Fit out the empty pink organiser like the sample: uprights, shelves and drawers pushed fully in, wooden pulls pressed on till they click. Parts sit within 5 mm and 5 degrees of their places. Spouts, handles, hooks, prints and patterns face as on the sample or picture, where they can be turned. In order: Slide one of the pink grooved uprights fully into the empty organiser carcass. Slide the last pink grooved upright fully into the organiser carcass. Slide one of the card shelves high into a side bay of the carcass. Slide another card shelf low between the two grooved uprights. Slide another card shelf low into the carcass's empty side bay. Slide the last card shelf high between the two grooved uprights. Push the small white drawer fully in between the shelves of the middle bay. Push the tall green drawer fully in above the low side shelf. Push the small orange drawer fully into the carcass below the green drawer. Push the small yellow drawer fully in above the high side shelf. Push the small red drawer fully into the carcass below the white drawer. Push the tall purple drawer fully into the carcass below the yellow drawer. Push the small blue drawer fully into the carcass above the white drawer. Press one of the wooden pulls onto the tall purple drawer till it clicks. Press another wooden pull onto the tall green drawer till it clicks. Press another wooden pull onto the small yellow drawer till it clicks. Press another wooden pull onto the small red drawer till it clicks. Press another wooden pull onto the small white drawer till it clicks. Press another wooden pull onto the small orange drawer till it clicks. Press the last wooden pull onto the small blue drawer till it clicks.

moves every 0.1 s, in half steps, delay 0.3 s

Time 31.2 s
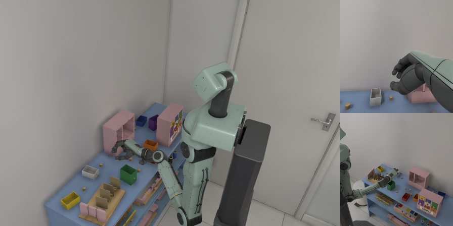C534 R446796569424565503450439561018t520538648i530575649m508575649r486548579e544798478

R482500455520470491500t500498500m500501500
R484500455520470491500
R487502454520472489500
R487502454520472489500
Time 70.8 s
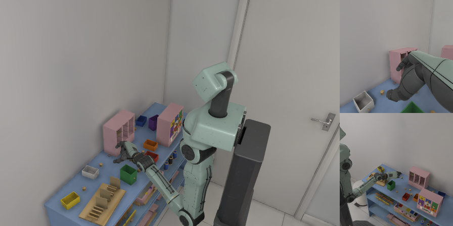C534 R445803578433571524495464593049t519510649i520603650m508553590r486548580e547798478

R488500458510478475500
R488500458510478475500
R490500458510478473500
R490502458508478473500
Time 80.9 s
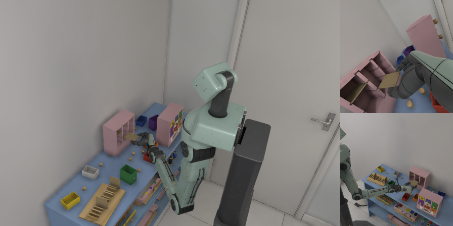C534 R469812628417533545546496589036t520518649i519594650m508554576r486552568e536797496

R491500505
R491500505
R493500503
R496500501
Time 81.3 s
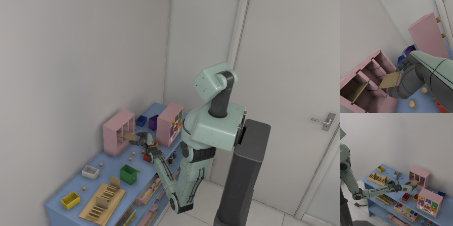C534 R467813629417533545546496589036t520518649i519594650m508554576r486552568e536797497

hold
R498500502
hold
R493500503
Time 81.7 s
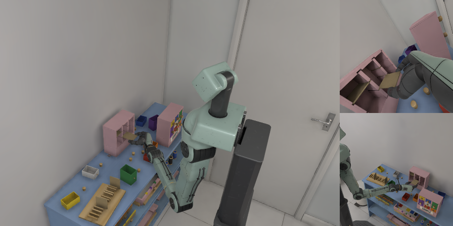C534 R466812630417533545546496589036t519518649i519594650m508554576r486552568e535797498

R487500506
R478500511
R469502516
R469500516
R474500512
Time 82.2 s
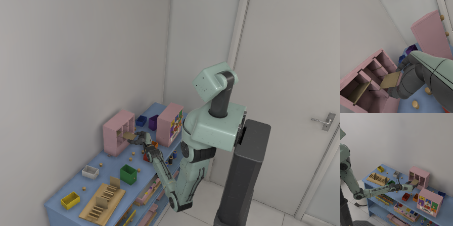C534 R464813631417533545546496589036t519518649i519594650m508554576r486552568e534797500

R482498510
R491500505
hold
hold
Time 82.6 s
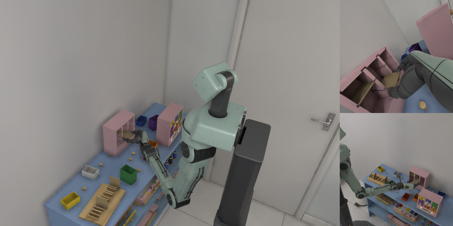C534 R459813634417533545546496589036t519518649i519594650m508554576r486552568e532796504

Rt501512499i501489499
Rt500504500i500496500
Rt500499500i500501500
hold
Rt500499500i500501500
hold
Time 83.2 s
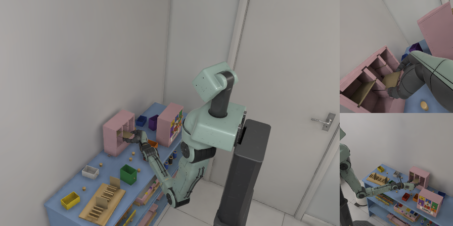C534 R458813634417533545546496589038t519517649i519595650m508554576r486552568e531796504

Rt500497500i500503500
Rt501494500i501506500m500499504r500498503
Rt500495500m500499508r500497507
Rt500497500i500503500m500498509r500497508
Rm500500507r500499507
Rm500500505r500500505
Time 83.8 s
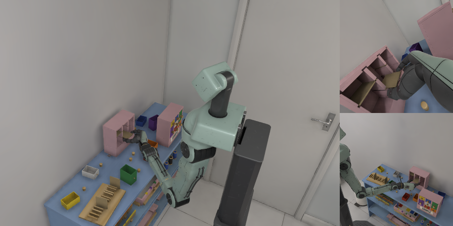C534 R458813634417533545546496589046t519512649i520601650m508553580r486550571e531796504

Ri500499500m500501504
Rr500500502
Rm500500501
R507500497
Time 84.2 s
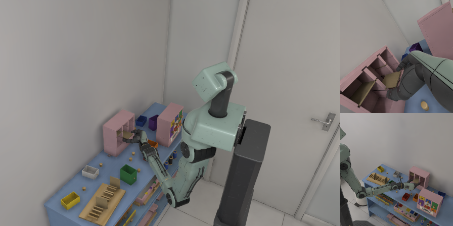C534 R458813634417533545546496589047t519511649i519602650m508552588r486549578e531796504

R513500492
R524500485
R529500480
R520498471502496500500
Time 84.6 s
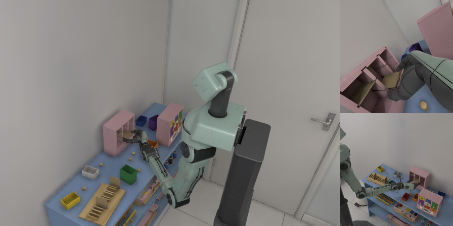C534 R460813633417533545546496589047t519511649i519601650m508552589r486549579e532796503

R510502461502492500500
R496502459500490500500
R485502462500490500500
R479502475500492500500
